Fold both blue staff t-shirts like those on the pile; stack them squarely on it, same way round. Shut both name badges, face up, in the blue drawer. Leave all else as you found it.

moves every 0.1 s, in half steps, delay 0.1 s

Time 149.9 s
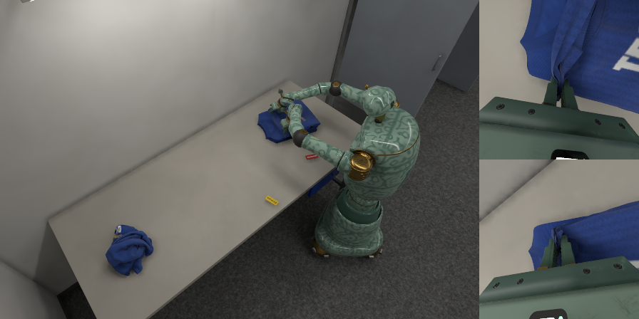C550 R546864658459582539586522546010e638799632 L565865607483598513591510541009e574796529

R493514496 L493514496
hold
hold
hold
hold
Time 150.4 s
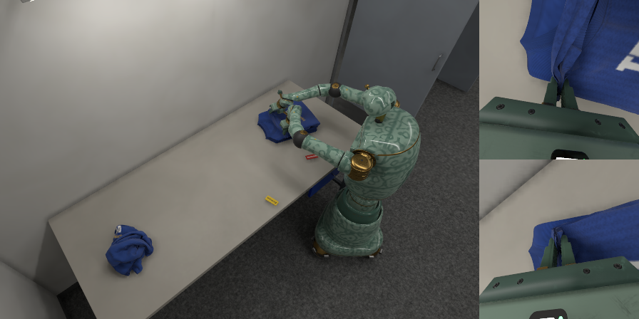C550 R546865657458582539586521546010e637800631 L565866607483598513591510541009e574797529

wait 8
R497498500 L496498499
R499490501497500500510 L499490499499500501510e500484500
R497490500497500500506 L497492497499500501506
R496490499500500500513 L497494497499500501511
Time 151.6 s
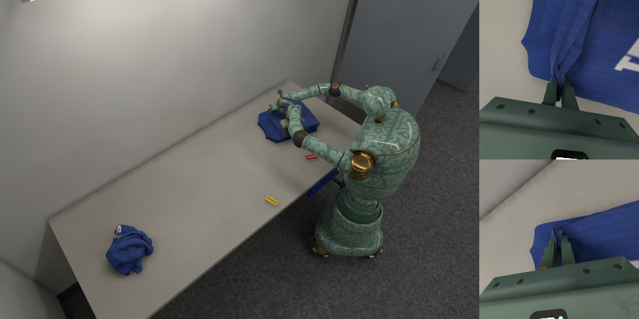C550 R545864657459583538586522546020e637799632 L564865606483598513591511541020e573795529

R493490496 L494494497
R490494496500500500519 L490496496500500500527
R484498493 L483498492
R481498490 L481498490
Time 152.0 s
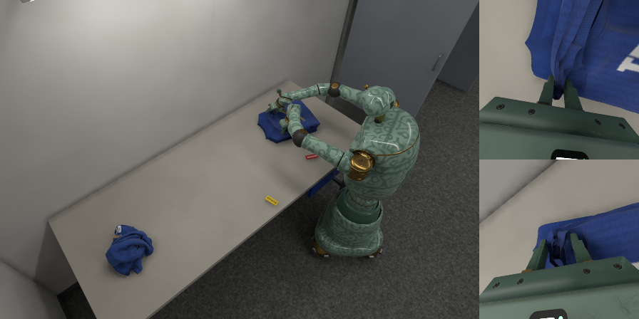C550 R543862657459583538586521546046e635799629 L563864606483598512590511541033e573795528

L490498493
R497498497
hold
L500500500
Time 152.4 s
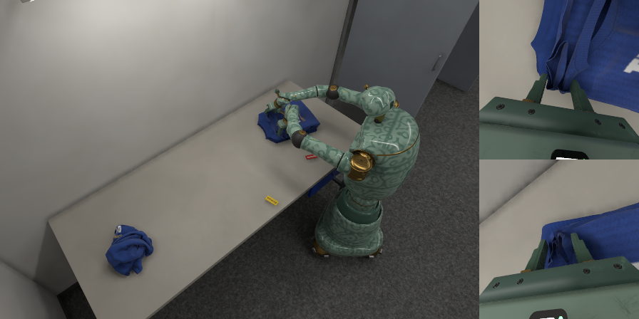C550 R541862656459583538586521546046e634800627 L561864605483598512591511541047e572795527

hold
hold
hold
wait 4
R494498494499498504497 L493500496500500500497
